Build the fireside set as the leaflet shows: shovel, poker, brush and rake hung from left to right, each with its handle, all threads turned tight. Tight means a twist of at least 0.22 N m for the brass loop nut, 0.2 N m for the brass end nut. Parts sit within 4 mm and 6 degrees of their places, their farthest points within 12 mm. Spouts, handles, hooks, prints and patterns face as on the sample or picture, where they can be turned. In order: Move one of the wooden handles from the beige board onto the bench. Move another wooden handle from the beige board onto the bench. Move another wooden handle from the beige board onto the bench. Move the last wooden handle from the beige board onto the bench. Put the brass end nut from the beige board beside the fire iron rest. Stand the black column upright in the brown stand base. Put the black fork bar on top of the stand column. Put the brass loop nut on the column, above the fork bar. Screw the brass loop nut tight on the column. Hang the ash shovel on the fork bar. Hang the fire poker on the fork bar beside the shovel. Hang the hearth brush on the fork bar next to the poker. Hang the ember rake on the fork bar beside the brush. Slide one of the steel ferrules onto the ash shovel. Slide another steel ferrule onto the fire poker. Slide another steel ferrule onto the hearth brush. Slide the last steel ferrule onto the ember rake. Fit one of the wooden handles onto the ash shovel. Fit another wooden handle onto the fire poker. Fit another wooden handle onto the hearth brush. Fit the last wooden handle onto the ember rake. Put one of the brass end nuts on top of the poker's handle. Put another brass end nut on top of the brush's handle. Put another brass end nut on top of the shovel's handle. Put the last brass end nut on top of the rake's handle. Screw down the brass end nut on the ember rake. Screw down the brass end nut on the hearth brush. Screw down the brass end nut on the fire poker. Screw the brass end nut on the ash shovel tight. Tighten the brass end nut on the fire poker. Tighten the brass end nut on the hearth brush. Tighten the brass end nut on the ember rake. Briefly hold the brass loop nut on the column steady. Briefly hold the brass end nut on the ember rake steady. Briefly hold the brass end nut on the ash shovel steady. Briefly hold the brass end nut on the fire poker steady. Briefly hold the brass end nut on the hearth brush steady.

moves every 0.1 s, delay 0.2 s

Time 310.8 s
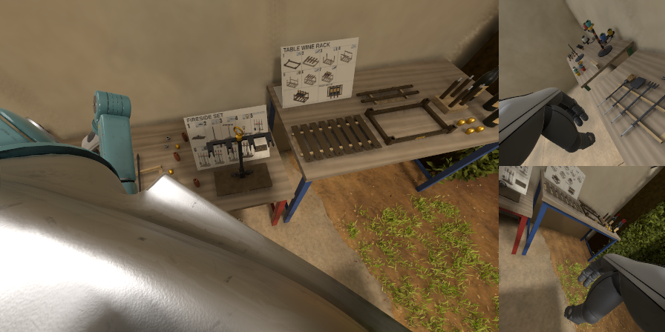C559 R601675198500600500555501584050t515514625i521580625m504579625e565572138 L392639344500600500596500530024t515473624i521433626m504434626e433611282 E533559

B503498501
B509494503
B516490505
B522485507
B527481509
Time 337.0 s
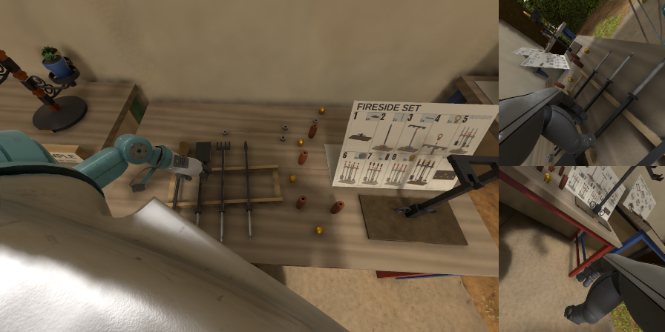C559 R591675182500600500555500584050t515514625i521580625m504579625e556566131 L457651332499598518400500495028t515475624i521431626m504432625e393590268 E533559

hold
L501499500
hold
hold
hold
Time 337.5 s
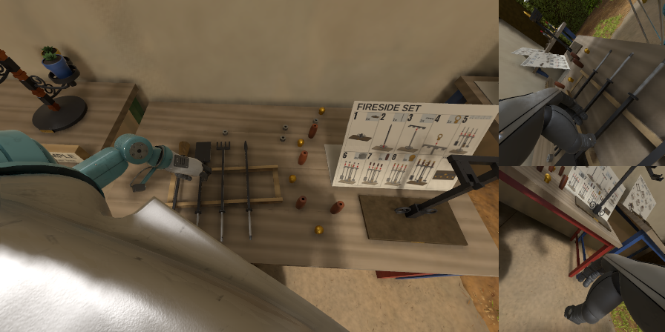C559 R591675182500600500555501584050t515514625i521580625m504579625e557566131 L457651332499598518400500495028t515475624i521431626m504432625e393590268 E533559

L501509501500499500500
L502518503
L502522504
L502521504
L501519503500500499500
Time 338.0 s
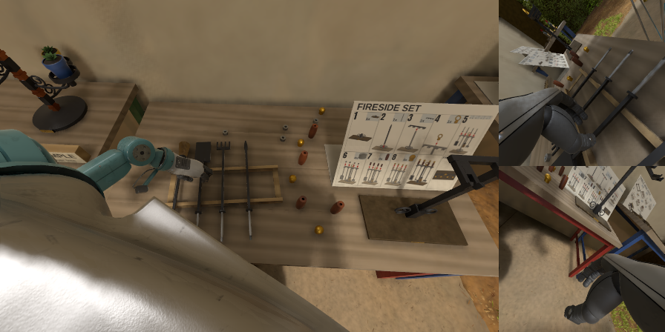C559 R591675182500600500555501584050t515514625i521580625m504579625e556566131 L458655332499598518400500494028t515475624i521431626m504432625e395591269 E533559

L500515503
L500509501
hold
hold
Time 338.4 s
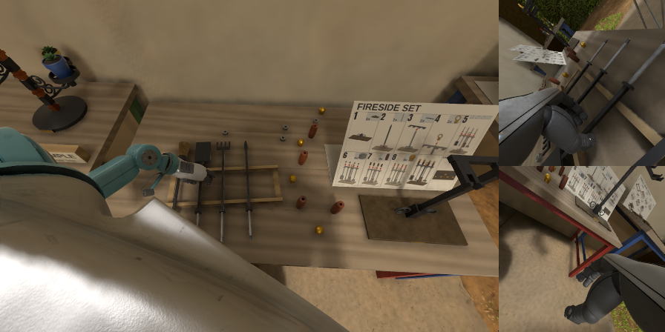C559 R591675182500600500555501584050t515514625i521580625m504579625e556566131 L458663334499598518400500494028t515475624i521431626m504432625e397594270 E533559

Lt500498500i501503500m500503500
Lt500496500i501506500m500505500
Lt500496500m500505500
Lt500496500i500506500m500505500
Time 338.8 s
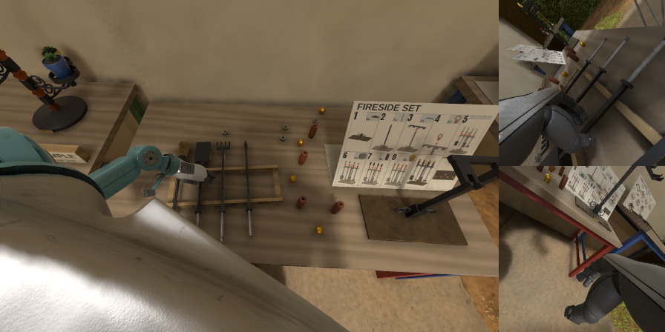C559 R591675182500600500555501584050t515514625i521580625m504579625e556566131 L458664334499598518400500494026t515474624i521433626m504433626e398594270 E533559

Lt500496500i500506500m500505500
Li500506500m500506500
Lt500497501i500506500m500506500
Lt500496501i500506500m500506500
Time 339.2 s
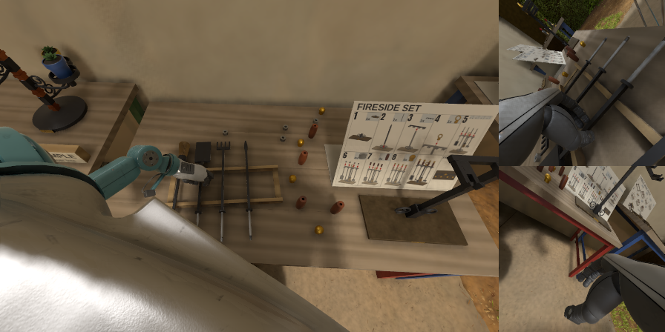C559 R591675182500600500555501584050t515514625i521580625m504579625e556566131 L458663334499598518400500494014t515469624i521440626m504440626e398594270 E533559

Lt500495500i500506500m500506500
Lt500493499i500505499m500505499
Lt500493498i499504498m500502499
Lt501485495i499508496m500503497
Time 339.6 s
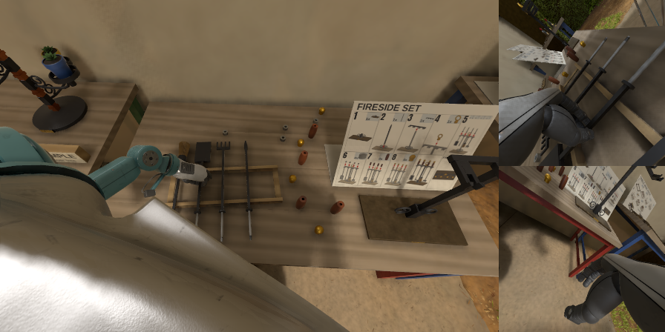C559 R591675182500600500555501584050t515514625i521580625m504579625e556566131 L458663334499598518400500494005t515466625i522446626m504446626e398594270 E533559

Lt502478491i498513494m500506496
Lt502478491i499514494m500507496
Li499515494
Lt502480492
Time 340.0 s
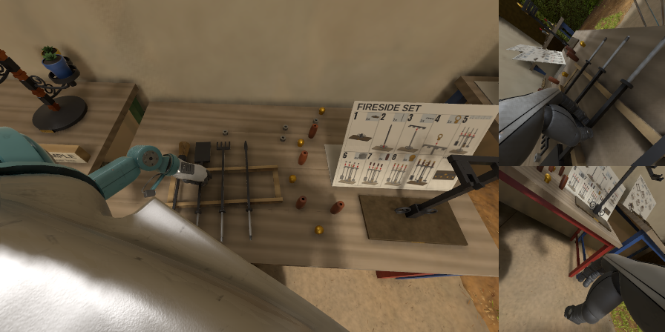C559 R591675182500600500555501584050t515514625i521580625m504579625e556566131 L458664334499598518400500494002t515464624i521446626m504446625e398594270 E533559

hold
hold
hold
hold
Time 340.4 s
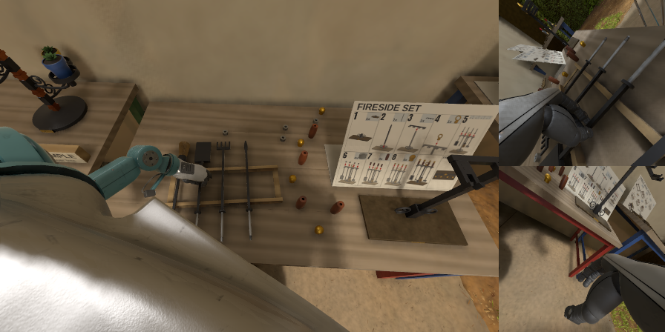C559 R591675182500600500555501584050t515514625i521580625m504579625e556566131 L458664334499598518400500494002t515464624i523447626m504446625e398594270 E533559

hold
L501499501
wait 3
L500497501496500500500
L500494502491500500500
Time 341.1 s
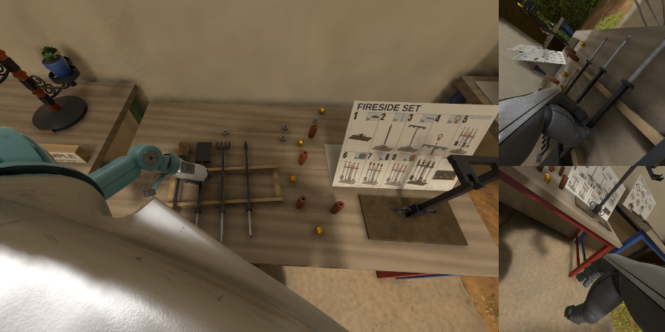C559 R591675182500600500555501584050t515514625i521580625m504579625e556566131 L459663334499598518400500494002t515464624i523447626m504446625e398594270 E533559

L500490505486500500500
L499485507483500499500
L499479510481500499500
L500475513481500499500
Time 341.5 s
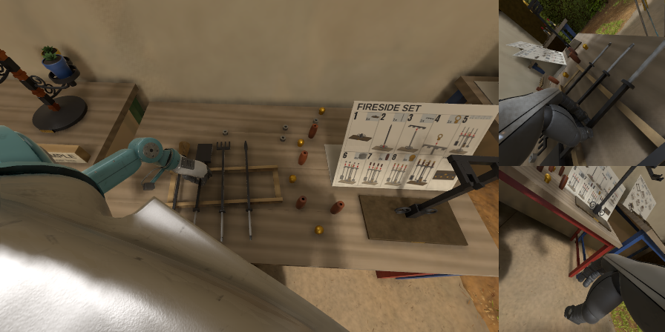C559 R591675182500600500555501584050t515514625i521580625m504579625e556566131 L459661334499600506400500494002t515464624i523447626m504446625e398593276 E533559

L500473515481500499500
L501474516481498499500
L505477517483494498500
L510481517485490498500
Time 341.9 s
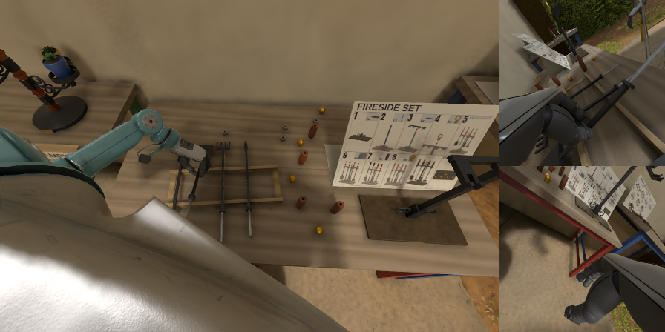C559 R591675182500600499555501584050t515514625i521580625m504579625e556566131 L458652338501598478400500494002t515464624i523447626m504446625e400591290 E533559

L513484517487487498500
L514486517489485498500
L512488517490485497500
L510488518490485496500
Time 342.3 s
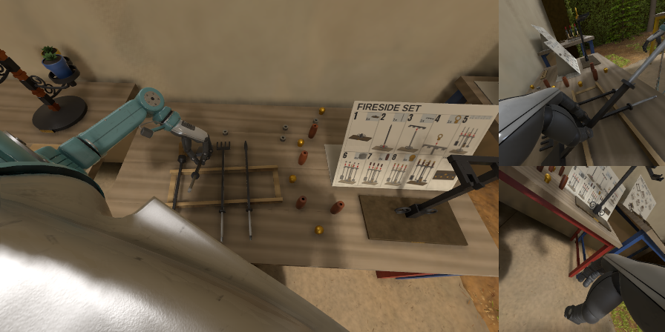C559 R591675182500600499555501584050t515514625i521580625m504579625e556566131 L462643344508590457402500481002t515464624i523447626m504446625e405590300 E533559

L508488519490484496500
L507489519490484495500t503479492i497515493m501508496
L504490519490485495500
L502491519490485494500
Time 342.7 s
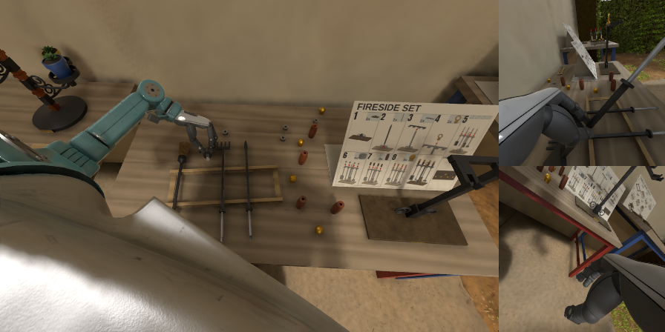C559 R591675182500600499555501584050t515514625i521580625m504579625e556566131 L467637352524581447409500459002t515464624i523448626m504446625e409591304 E533559

L500491520491485493500
L498492519491485493500
L496492518492484493500
L494493517492484492500
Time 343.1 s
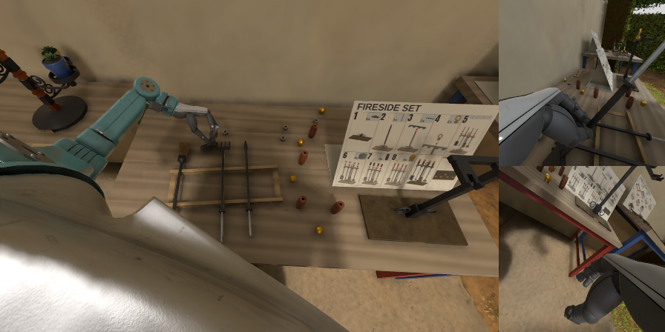C559 R591675182500600499555501584050t515514625i521580625m504579625e556566131 L469633360543570443420501440002t515464624i523448625m504446625e412592306 E533559

L492494517493485492500
L491493516493485491500
L489493514493485491500
L487493513494485491500
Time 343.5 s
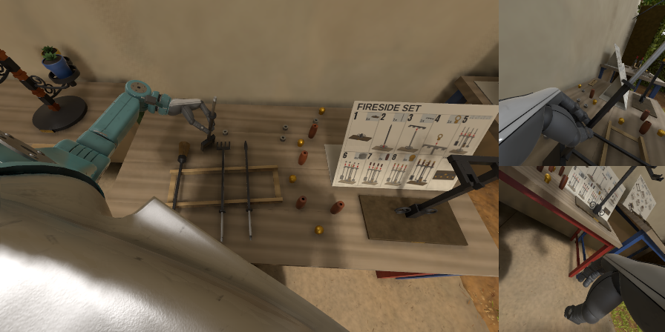C559 R591675182500600500555501584050t515514625i521580625m504579625e556566131 L467630368563557448436501423002t515464624i523448625m504446625e413593306 E533559

L486493511495485490500
L485492510495484490500
L485491508495485490500
L484491506496485489500
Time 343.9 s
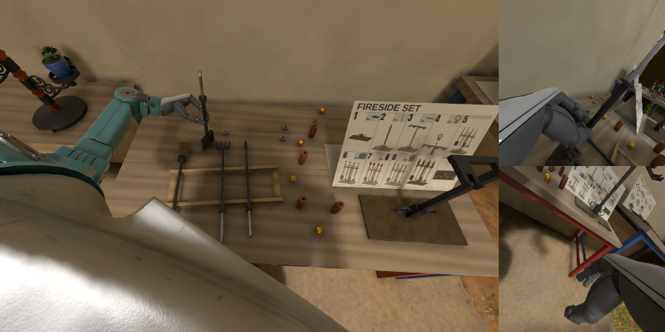C559 R591675182500600500555501584050t515514625i521580625m504579625e556566131 L463626374581542459454501411002t515464624i523448625m504446625e413595303 E533559

L483491504497485489500
L484491503498486490500
L487492502498489492500t505479492
L491494501499492494500
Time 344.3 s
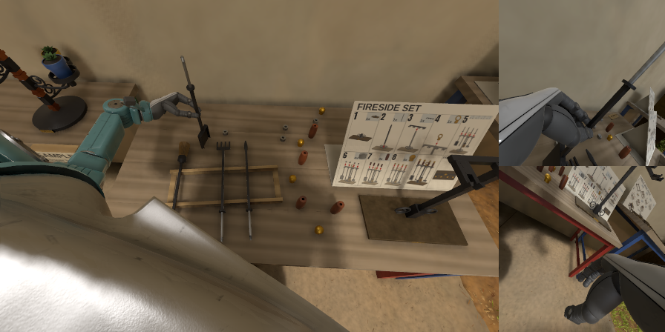C559 R591675182500600499555501584050t515514625i521580625m504579625e556566131 L457622377594527477476500403002t515464624i523448625m504446625e412598295 E533559

L496497500
L499499500500499499500
hold
hold
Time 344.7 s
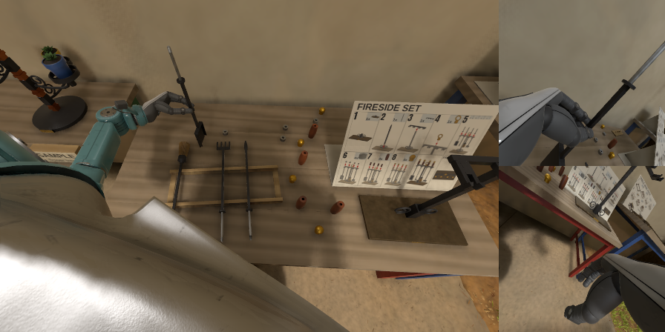C559 R591675182500600500555501584050t515514625i521580625m504579625e556566131 L453619378598518488488500401002t516465624i523448625m504446625e412600291 E533559

L508495495500501500500
L518490491500502500500
L528485486499504500500
L535481483499505500500
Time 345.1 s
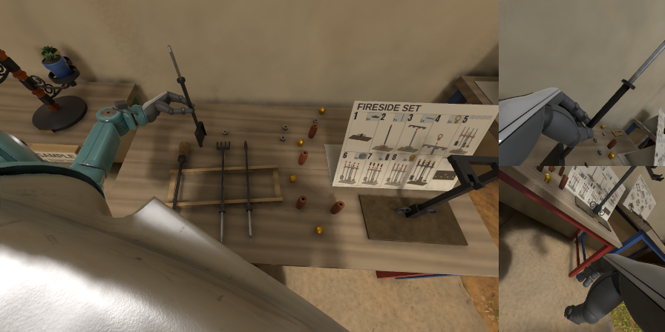C559 R591674182500600499555501584050t515514625i521580625m504579625e557566131 L454619378598518488487500401002t516465624i523448625m504446625e412600290 E533559

L540478480500506500500
L541478479500506500500
L541478479500506500500
L541478480500506500500
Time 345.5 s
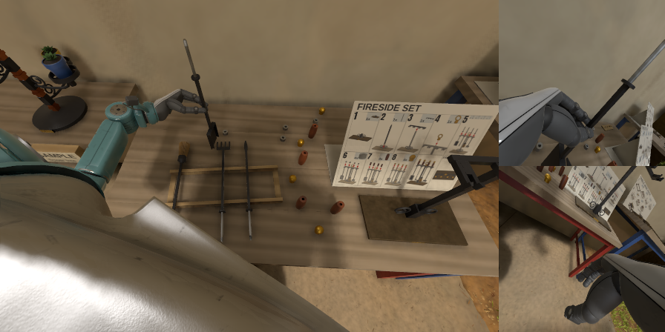C559 R591675182500600499555501584050t515514625i521580625m504579625e556566131 L468612371596518481481499402002t516465624i523448625m504446625e412602284 E533559

L542478480500506500500
L542477480500505500500
L542477479500505500500
L541478479500506500500
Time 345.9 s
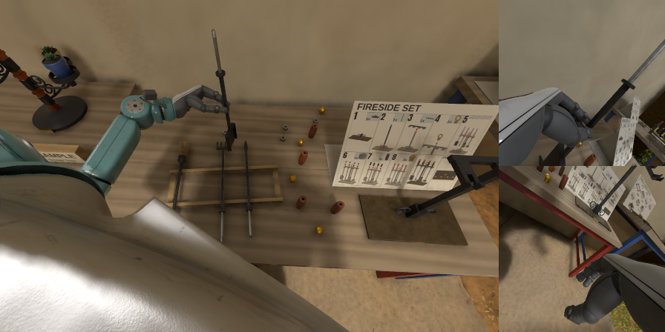C559 R591675182500600499555501584050t515514625i521580625m504579625e556566131 L486603361594519473472499404002t516465624i523448625m504446625e412603283 E533559

L541478480499506500500
L541478480499506501500
L541478480500506500500
L541478479500506500500i497516493
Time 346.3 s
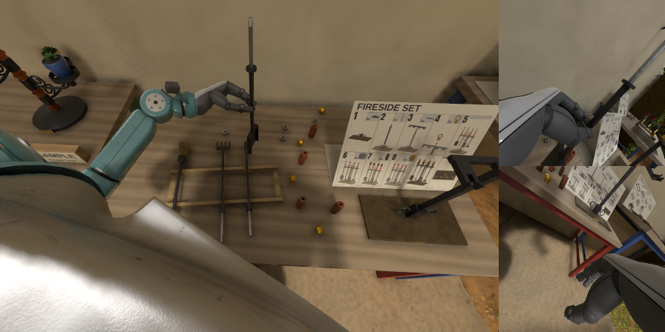C559 R591675182500600499555501584050t515514625i521580625m504579625e556566131 L503593352592519465464498407002t516465624i523448625m504446625e413602287 E533559

L542477480500506500500
L542477480500505500500
L540479481500505500500i494516492
L536481482499505501500
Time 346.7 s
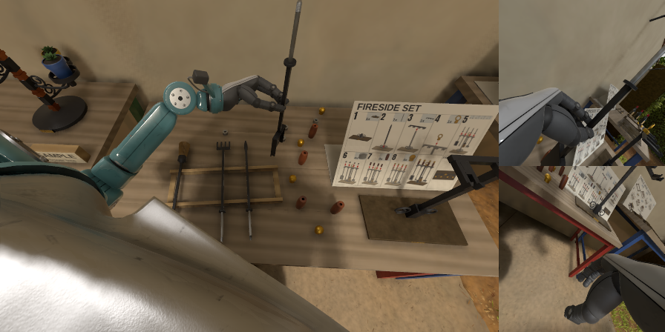C559 R591675182500600499555501584050t515514625i521580625m504579625e556566131 L521584343588519457456498410002t516465625i526449625m504446625e420602295 E533559

L527485486499504500500i496514493
L518489490500503500500t507477492i501511495m501506497
L509495495
Lt505477491i500514493m500504498
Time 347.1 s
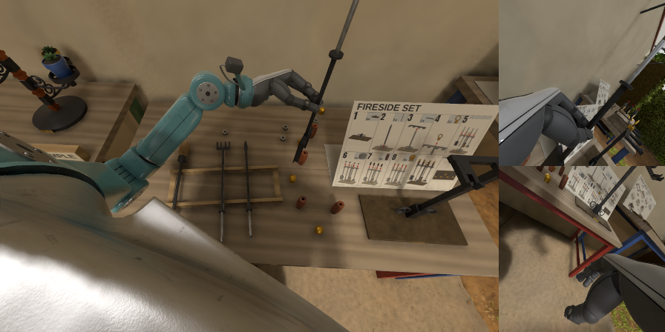C559 R591675182500600499555501584050t515514625i521580625m504579625e556566131 L536576336585519451450497413002t514465624i518448625m504448624e431603302 E533559

Lt504479492i498516493
hold
R500499502t500504500i500497500m500497500 Li500514494m500507497
R499495510501500502500t500506500i500495500m500495500 Li503513495
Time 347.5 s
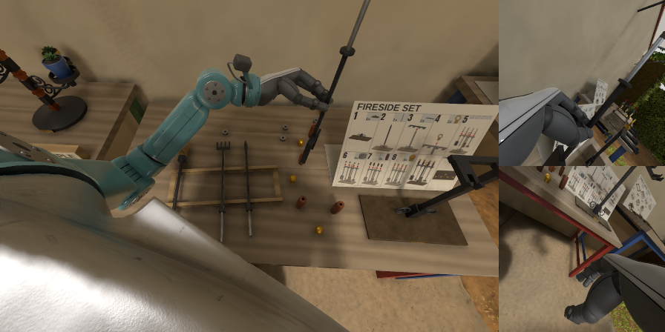C559 R591675182500600499555501584050t515514625i521580625m504579625e556566131 L538575334584520450449497414002t515464624i519447625m504446625e433603303 E533559

R497489520503500504500m500495500
R496483532504500506500t500504500i500495500m500496500 Lt503479492i502515494m501505498
R495478541505500508500t500508499i500495500 L500499500
R494476547506500509500t500501500i500499500
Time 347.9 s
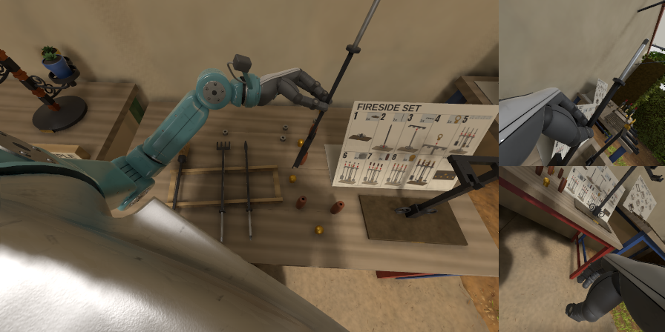C559 R590672186497600501555500584041t515519625i521575625m504575625e558565131 L538575335584520450449497414002t516464624i518446626m504448625e433603303 E533559

R494475548507500510500t500506499i500496500m500497500
R494475548507500510500t500498500i500501500m500499500
R494475548506500510500
R494475548506500509500i500502500m500501500
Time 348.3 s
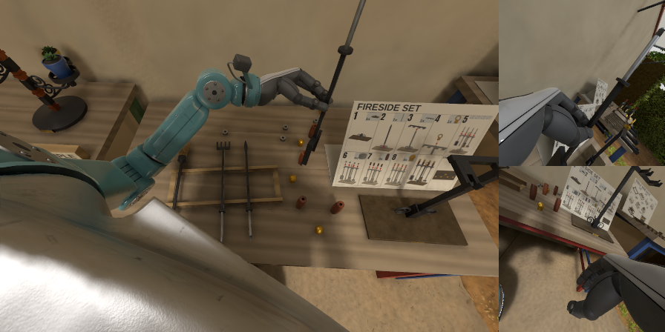C559 R587662205485598510555500584033t515524624i521572625m504572625e566564132 L538575335584520450449497414002t515464624i520447626m505447626e433603303 E533559

R493475548507500509500
R493475548507500510500
R494475548506500510500
R494475548506500509500
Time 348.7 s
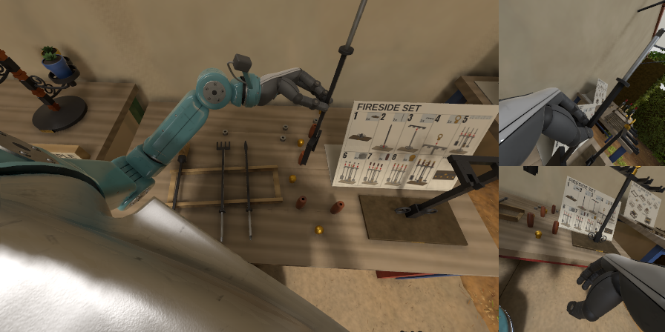C559 R584652226471594518555501584035t515522624i521572625m504572625e574569136 L538575335584520450449497414002t515464624i520447626m505447626e433603303 E533559

R494475548507500509500
R494475547507500510500
R494475547507500510500
R494472546507500510500
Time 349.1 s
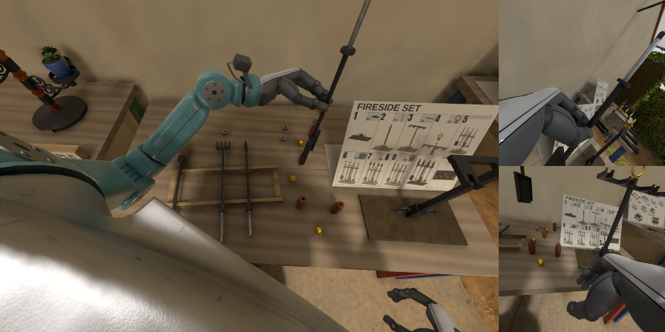C559 R581641247459587526554501584035t515522624i521572625m504572625e582577145 L538575335584520450449497414002t515464624i520447626m505447626e433603303 E533559

R493470544507500510500
R493467542507500511500
R492465540508500511500
R492462537508500511500
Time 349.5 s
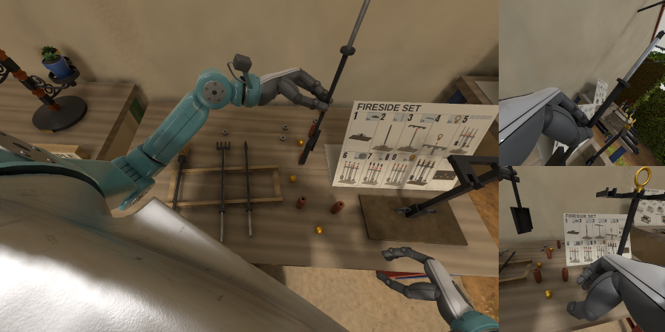C559 R577629267446577534554501584035t515522624i521572625m504572625e588587157 L538575335584520450449497414002t515464624i520447626m505447626e433603303 E533559

R492460534508500512500
R493458532508500512500
R492457531509500512500
R492457530509501513500
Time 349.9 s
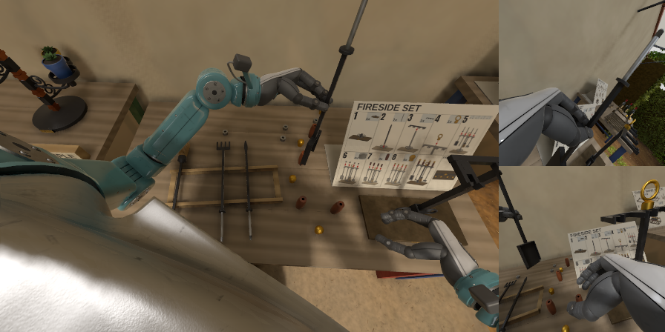C559 R574612283434563542554501584035t515522624i521572625m504572625e592594170 L538575335584520450449497414002t515464624i520447626m505447626e433603303 E533559

R492457530508501513500
R492457530508500512500
R492457530508500512500
R491456530509500512500
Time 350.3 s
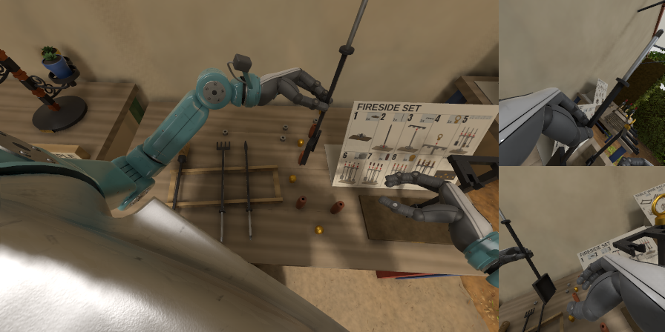C559 R570593297425545549554501584035t515522624i521572625m504572625e592599185 L538575335584520450449497414002t515464624i520447626m505447626e433603303 E533559

R491457530509500512500
R490461529508500512500
R487466528506501510500
R481477525504501507500
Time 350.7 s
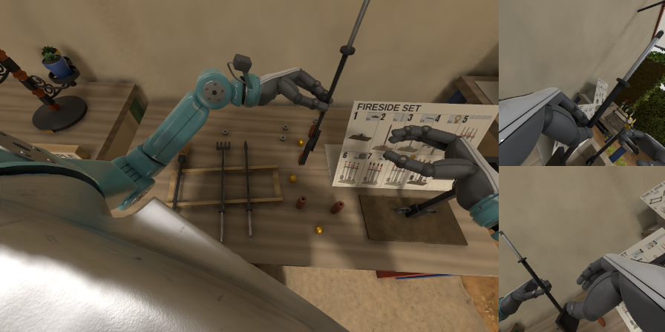C559 R566574310418525552554500584035t515522624i521572625m504572625e591603202 L538575335584520450449497414002t515464624i520447626m505447626e433603303 E533559

R477488522
R477496517501500501500
R482499512
R489500506
